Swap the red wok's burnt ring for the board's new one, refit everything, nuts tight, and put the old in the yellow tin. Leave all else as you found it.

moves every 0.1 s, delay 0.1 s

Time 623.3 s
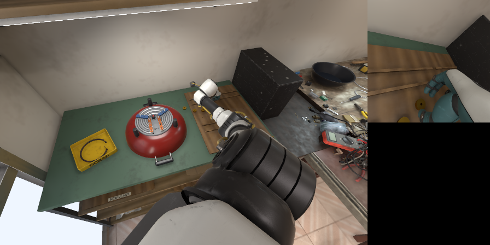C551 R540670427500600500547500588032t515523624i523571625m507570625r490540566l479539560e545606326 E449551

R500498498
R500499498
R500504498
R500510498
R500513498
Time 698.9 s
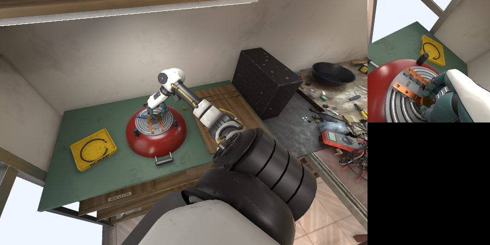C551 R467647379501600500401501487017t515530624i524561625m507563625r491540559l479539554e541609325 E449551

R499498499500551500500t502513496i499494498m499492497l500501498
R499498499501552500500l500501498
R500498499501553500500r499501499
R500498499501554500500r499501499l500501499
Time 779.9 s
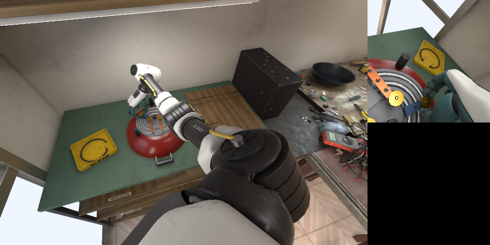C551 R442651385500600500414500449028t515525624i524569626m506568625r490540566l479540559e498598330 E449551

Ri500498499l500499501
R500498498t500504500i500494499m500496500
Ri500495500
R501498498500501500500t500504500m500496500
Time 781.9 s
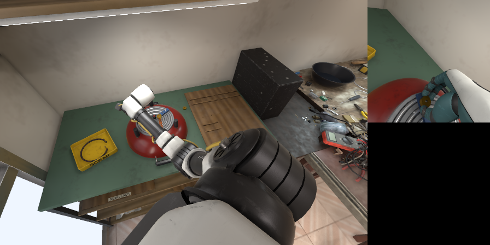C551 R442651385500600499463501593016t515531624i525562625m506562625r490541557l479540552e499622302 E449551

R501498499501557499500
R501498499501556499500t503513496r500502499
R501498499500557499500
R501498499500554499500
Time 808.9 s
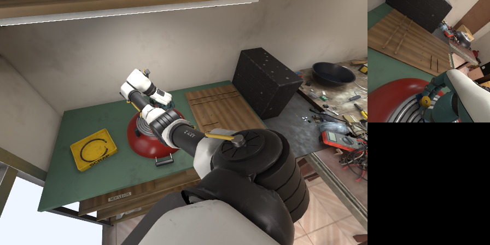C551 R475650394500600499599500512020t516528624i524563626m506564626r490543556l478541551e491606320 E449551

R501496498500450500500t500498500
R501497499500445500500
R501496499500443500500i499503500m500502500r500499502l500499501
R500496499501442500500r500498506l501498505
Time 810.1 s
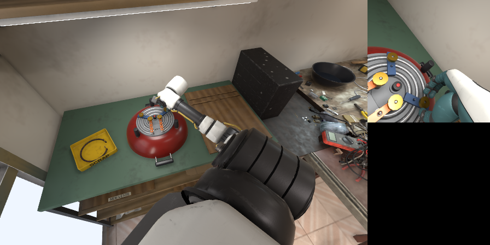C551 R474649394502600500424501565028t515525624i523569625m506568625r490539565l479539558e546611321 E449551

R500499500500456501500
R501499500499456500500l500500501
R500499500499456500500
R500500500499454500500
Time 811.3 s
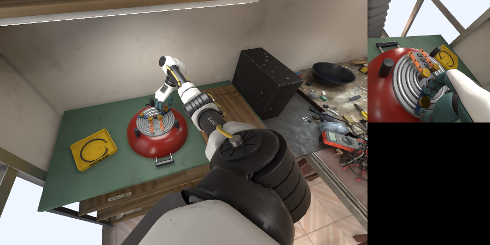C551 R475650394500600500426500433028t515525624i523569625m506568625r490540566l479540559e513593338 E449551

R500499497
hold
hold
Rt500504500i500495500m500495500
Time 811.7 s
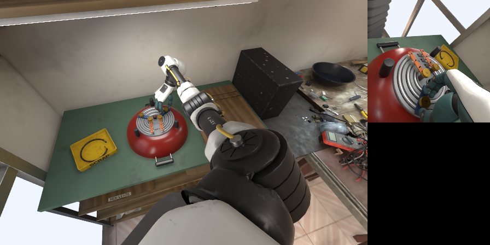C551 R474650394500600500425500433028t515525624i523569625m506568625r490540566l479540559e513593338 E449551

R501498498501501500500
Ri500495500m500495500
R501498498500501500500t499498500i500495500m500495500
R500497498500502500500t500502499i500498499m500499499
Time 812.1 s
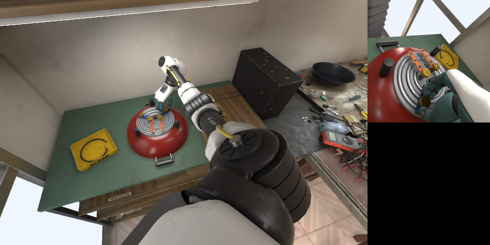C551 R475650394500600501425501434020t515528624i523564626m506563625r490540566l479540559e514594337 E449551

R500497498500503500500t500508498i500496498m500497498r500500498l500500498
R501498498500508500500t501514497i499494498m500495498r500500497
R501498498500514500500m500495498r500500497l501500497
R501498498501526500500t501512497i499493498r500500497
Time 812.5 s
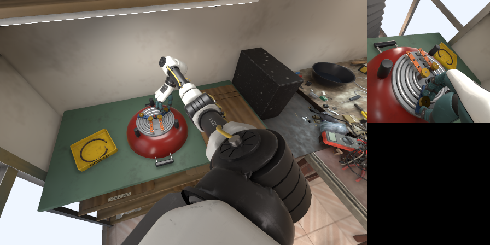C551 R475650394500600500420500440017t515530624i524563625m506561624r490540564l478540558e519597336 E449551

R500498498501537500500t502512497i499492498m499494498r500500497l501501498
R500498498500543500500r500500497l501501498
R500498498500545501500r500500497l500500498
R500498498500545501500m500495498l500500498
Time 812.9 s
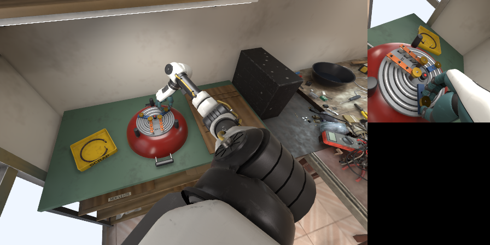C551 R474650394501600500401501487016t514530624i524562625m506561625r490540560l479540555e538604330 E449551

R500498498501545501500r500501497l500500498
R499498498501546500500
R499498498501546500500t504512497l500501498
R499498498500548500500
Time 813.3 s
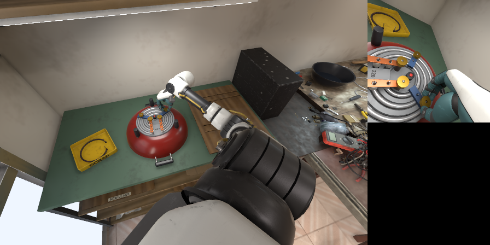C551 R474650394501600500412501548016t514530624i524562625m506561625r490541557l479540552e547610321 E449551

R499498498500550500500r500501499
R499498498501553500500
R499498499501556499500
R499498499500558499500r499502499
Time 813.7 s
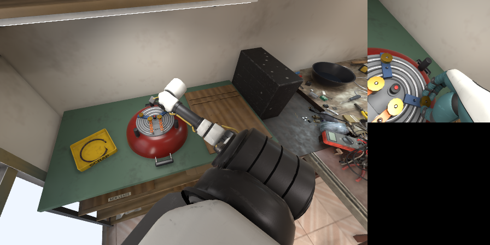C551 R474650394500600500464500593016t514531624i524562625m506562625r490542556l478541551e533621312 E449551

R499498499500558499500
R499498499500557499500
R499498498500557499500
R499498498500558499500
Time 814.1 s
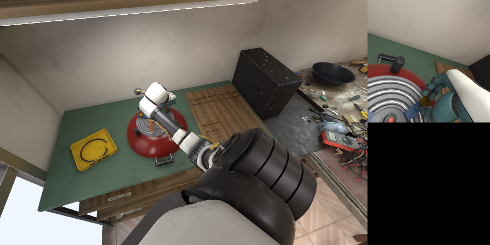C551 R475650394499600499542501591016t515531624i524562625m506561625r490543556l478541551e510621310 E449551

R499498499499557499500
R499498499499556499500
R499498498499554499500
R499498498499547499500
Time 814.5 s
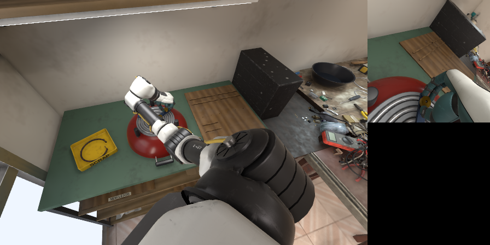C551 R475651395498600500594501534016t515531624i524562625m506561625r490543556l478541551e492608319 E449551

R500497498499538499500
R500497498499522499500
Rt504513496i498492497
R500497498500502500500
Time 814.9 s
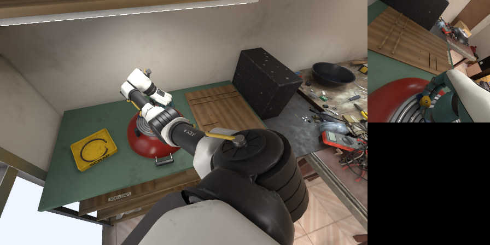C551 R475651394499600500600500491016t515531624i524562625m506561625r490543556l478541551e486597325 E449551

hold
hold
R500497498499496500500t502506498i499496499m500498499
R500496498500490500500t499500500i501500500m500500501
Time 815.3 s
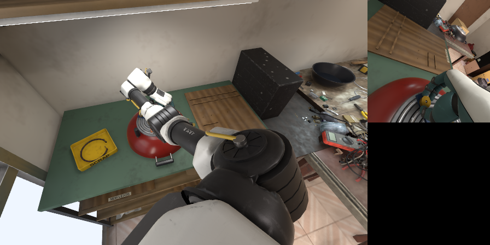C551 R475650394499600500600501490016t515531624i524562625m506561625r490543556l478541551e486597324 E449551

R500495498500477500500t500498500i500502500m500502500
R500495498500465500500t500496500i500504500m500504500
R500496498500456500500
R500497498500450500500t500498500m500502500
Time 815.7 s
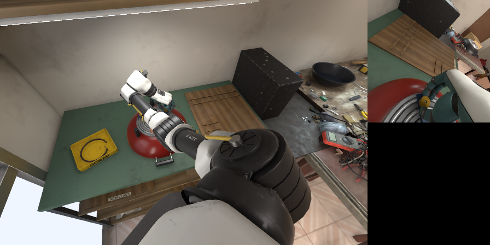C551 R475649394499600499596501527023t515527624i524565625m506565625r490543556l478541551e494610317 E449551

R500497499500445500500t500499500i500502500m500502500r500498504l500500503
R500496499501442500500m500502500l500499503
R500496499501442500500i499501500r500498507l501498506
R500497498501442500500m501501500r500500504l500499503
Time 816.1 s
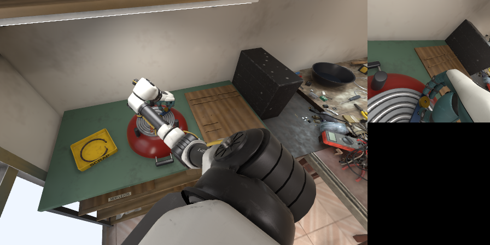C551 R475649394500600499551501586027t515526624i524568625m506567625r490541559l478541554e512621310 E449551

R500497498500442500500r500500504l500500503
R500498498500442500500
R500498499500443500500r500500502l501500502
R499498499499444501500r500500502
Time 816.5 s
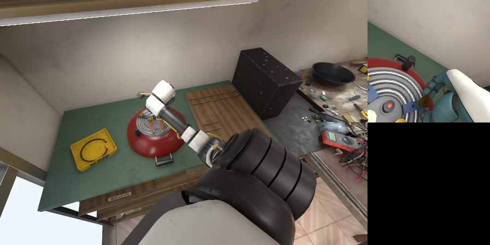C551 R475649394501600500473500596027t515526624i523568625m507568625r490541564l478540558e536619314 E449551

R499498499499446501500
R500498499499450501500r500499501l500499501
R500499500500453501500
R500499501499455501500
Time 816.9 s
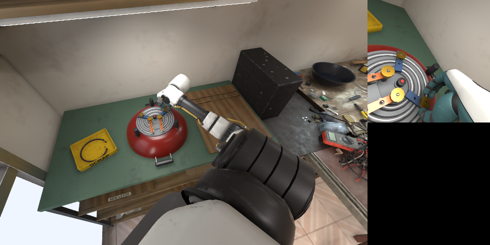C551 R474649394502600500415501553027t515526624i523568625m507568625r490540566l478539559e547608323 E449551

R500500501499456500500
R500500500499456500500l501500500
R499500499500454500500
R499499499500452501500
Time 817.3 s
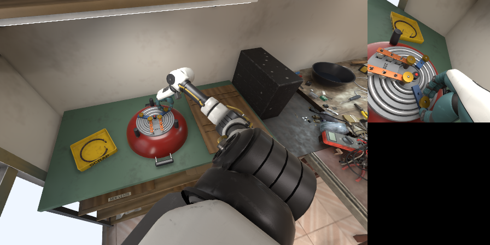C551 R475650394501600500400501494027t515526624i523568625m507568625r490540566l479539560e536603331 E449551

R499499499500455501500
R500500498500460500500
R500499497500472499500
R500498497500486499500
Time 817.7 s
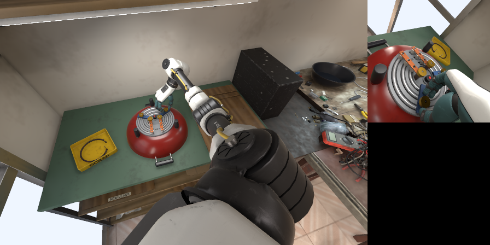C551 R474650394499600500421500439027t515526624i523568625m507568625r490540566l479539560e515595337 E449551

hold
hold
hold
hold
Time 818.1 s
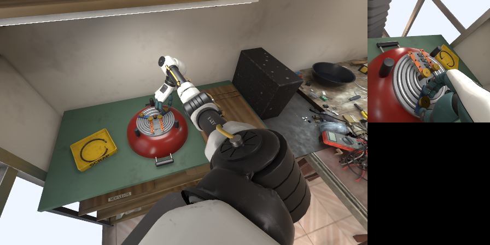C551 R475650394500600500425500433027t515526624i523568625m507568625r490540566l479539560e513593338 E449551

Ri500499500m500499500
Rt500504500i500495500m500495500
R501498498500501500500
Ri500495500m500495500
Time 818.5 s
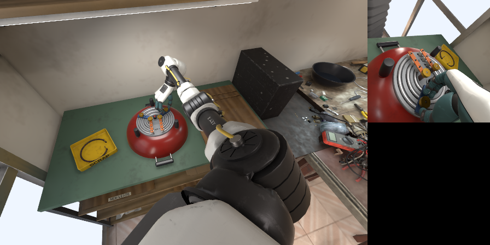C551 R474650394500600500425501434022t515528624i523565625m507565625r490540566l479539560e513593338 E449551

Rt500499500i500499500m499500500
R501498497501502500500t500504499i500497499m500498499r500500499l500500499
R501498497501503500500t501510497i499495498m500496498r500500497l500500497
R501498498500508500500t501509498l501500497
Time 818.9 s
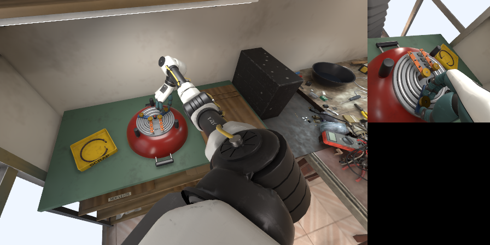C551 R475651394500600501424501435019t515529624i524563625m506563625r490540565l479539559e515595337 E449551

R500497498500514500500t501509498i499495499r500500497
R500497499500526500500r500500497l501501497
R501498498501537500500t502509498m499496499
R501498498501543501500t502510498i499493498m499495499r500500497l500500498
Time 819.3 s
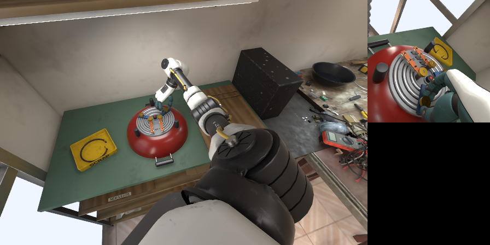C551 R475651394501600500409501458017t514530624i524563626m506562624r490540561l479540555e529601333 E449551

R500498497500544501500t503511497m500495498r500501497l500500498
R500498498500545501500t504512497i499492498m500494498l500500498
R499498498500545501500r500501498l500501498
R499498497500546500500r500501498
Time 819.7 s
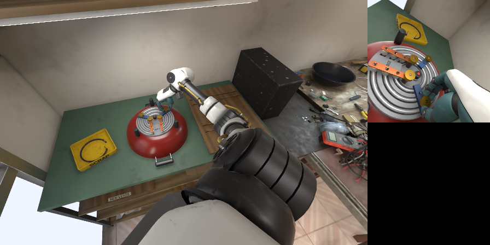C551 R475651394501600500402501518016t514531624i524563626m506561625r490541558l479540553e545606325 E449551

R499498497500547500500l500501499
R499498498501548500500
R499498498501550500500i499492497r499501499l500501499
R499498498500553500500
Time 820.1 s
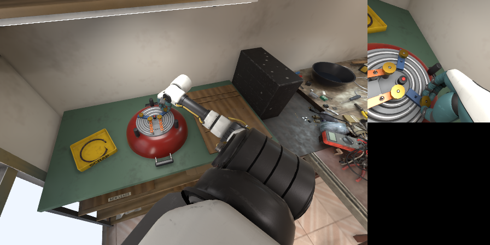C551 R474650394500600499427501568016t514531624i524563626m506561625r490541557l478541551e545613319 E449551

R499498499500556499500
R499498499500558499500
R499498498500558499500
R499498499500558499500
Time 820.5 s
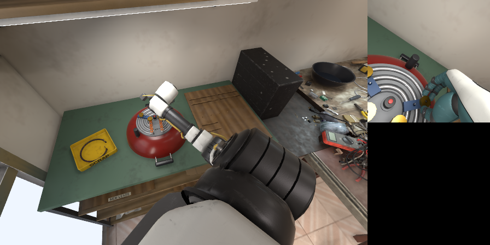C551 R475651394499600499504501600016t514531624i524563625m506561625r490542556l478542551e522623310 E449551

R499498499500558498500
R499498499500558498500
R499498499500557499500t505512497i498492498r500501500
R499497499499556499500
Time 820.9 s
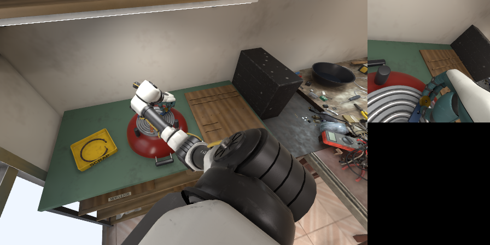C551 R475651395499600500574501567016t514531624i524562625m506561625r490542556l478542551e501616314 E449551

R499497499499554499500
R499497499499548499500
R499497498500538499500
R500497498500522499500
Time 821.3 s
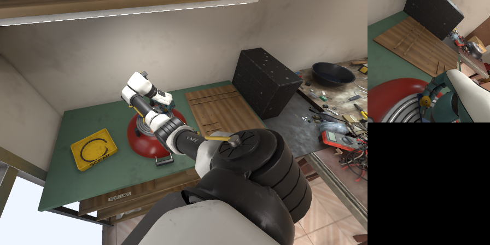C551 R475651395499600500600501503016t514530624i524562625m506561625r490543556l478542551e487600324 E449551

hold
R500497498499502500500
hold
hold
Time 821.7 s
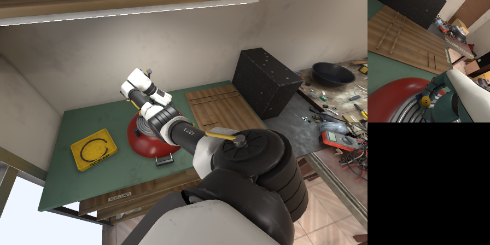C551 R475651394499600500599501490016t515530624i524562626m506561625r490543556l478542551e486597325 E449551

R500497499500496500500t502507498i499496499m500498499
R500496499500490500500t499500500i500500501m500500501
R500495499500477500500t500498500i500502500m500502500
R500495498499465499500t500496500i500504500m500504500
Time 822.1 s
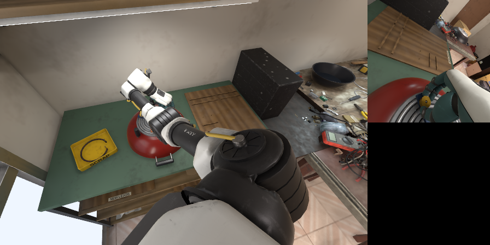C551 R475650394499600500600501499019t514529624i524564626m506562626r490543556l478542551e489602322 E449551

R499496498500456499500t501496500i500504499m500504499
R499496498500449500500t500497500
R500496497500445500500t500499500i500502500m500503500r500499502l500499503
R501495498500443500500r500498506
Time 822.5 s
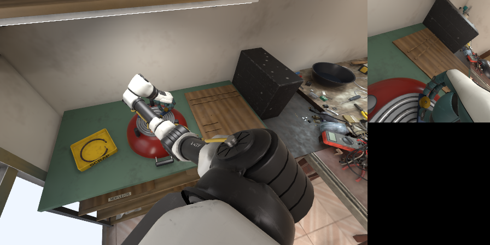C551 R475650394499600499581501559027t515525624i524567625m506566625r490543556l478542551e502617313 E449551

R500496498500442500500r500499505l501498506
R500496499501442500500l501499504
R500497499501442500500r500500502l500500503
R499498499500442500500r500500502l500500502
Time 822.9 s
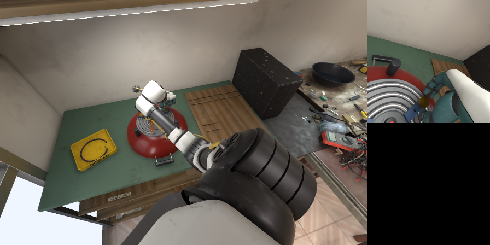C551 R475649394501600500513500599028t515525624i524568626m506568625r490541562l478540557e524622310 E449551

R499498499499443501500r500500502
R499498499499443501500r500500502l501500501
R500498499500446501500l501500501
R500498499500450501500
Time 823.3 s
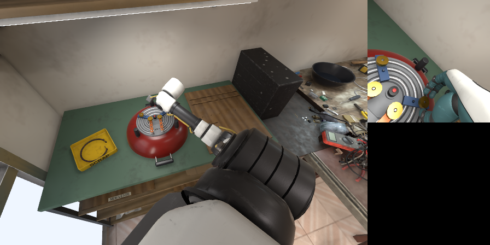C551 R474649394502600500438501578028t515525624i524568626m506568625r490541564l478540558e544614319 E449551

R500499499499453501500r500499501
R499499500499455501500l500500501
R500499501499456500500r500499501
R500499501499455500500
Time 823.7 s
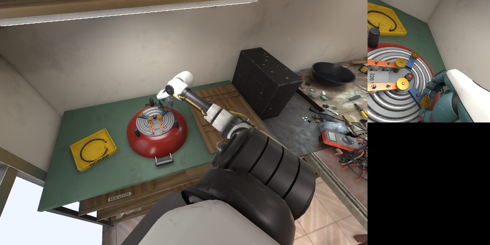C551 R474649394501600501403501524028t515525624i524568626m506568625r490540566l479539559e544605327 E449551

R500500500500454500500
R499500499500453501500
R499499499500455500500
R499499498500460500500
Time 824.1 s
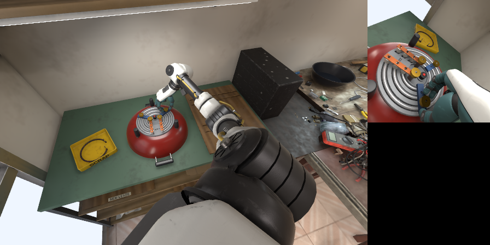C551 R475650394500600501408500462028t515525624i524568626m506568625r490540566l479539560e525600334 E449551

R499499497500471500500
R500498497500486500500
hold
hold
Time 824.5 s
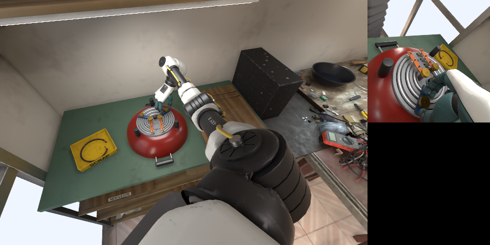C551 R475650394499600500425500433028t515525624i524568626m506568625r490540566l479539560e514594338 E449551

hold
Rt500505500i500494499m501496500
R500498497
Rt500505500i500495500m500496500
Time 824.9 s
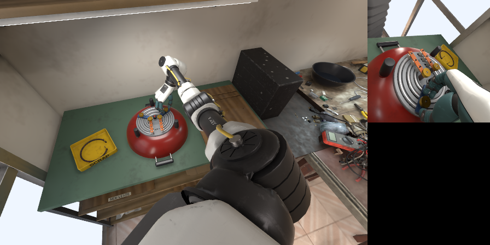C551 R474650394500600500425500434023t515527624i524565625m506566625r490540566l479539560e513594338 E449551

R501498498500501500500t500499500i500496500m500496500
R501498498500502500500t501501500i500501500m500501500
R501498498500504500500t501506498i499498499m500499499r500500499l500500499
R501498498501508500500t502512497i499496498m500496498r500500497l500500497
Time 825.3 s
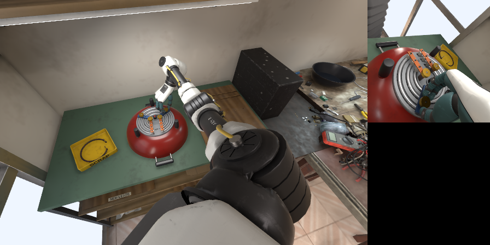C551 R475650394500600500424500435020t514528624i524564625m507563625r490540566l478539560e515594337 E449551

R500498498501514500500t502514496i499493498m499494498l501500497
R501498498500526500500t501511498i499494499m500496499r500500497
R501498498500537500500t501508498i499495499m500498499r500500497l501501498
R501498498500543500500t502509497m500498499l501500498
